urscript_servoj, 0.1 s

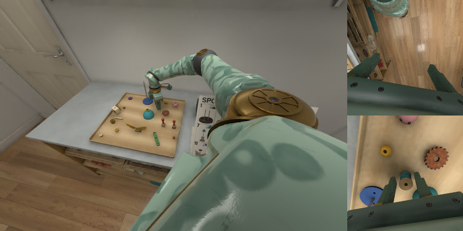R joints 90 55 -112 67 -103 75 111, 517 -462 27, -1 0 -100, -86 51 1, 41. L joints 141 62 -112 128 154 -113 99, 350 264 326, 0 0 -100, 0 100 0, 110. Torso joints 339. Base. Head -55 48. Camera 111 -65 553, 38 -55 -74, -82 -57 0
servoj([1.5734, 0.9645, -1.9620, 1.1732, -1.7955, 1.3050, 1.9326]) # right
rq_move(160) # right
servoj([2.4639, 1.0874, -1.9553, 2.2270, 2.6808, -1.9745, 1.7295]) # left
rq_move(0) # left
set_torso([0.339])
set_base([0.000, 0.000, 0.0000])
set_head([-0.9589, 0.8386])

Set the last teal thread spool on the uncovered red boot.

servoj([1.5472, 0.9530, -1.9556, 1.1549, -1.7885, 1.2822, 1.9360]) # right
set_base([0.000, 0.000, 0.0001])
